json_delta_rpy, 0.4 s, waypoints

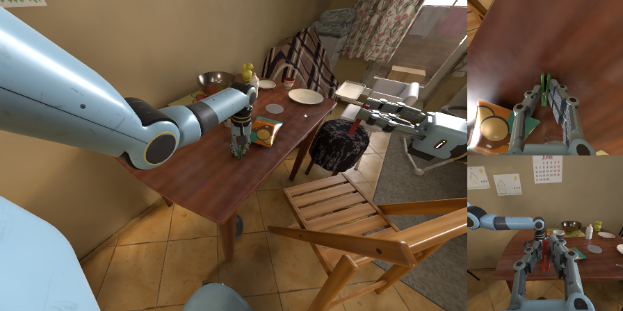R 551 45 282, 0 100 1, 100 0 -1, 14. L 513 341 13, 0 0 -100, -64 77 0, 14. Camera 134 53 464, 54 46 -71, 65 -76 0

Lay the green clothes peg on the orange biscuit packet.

{"right": {"grip": 0.00}, "left": {"position": {"x": 12.1, "y": -0.1, "z": 38.0}, "rotation": {"roll": -0.5, "pitch": -1.1, "yaw": 4.9}, "grip": 0.00}}
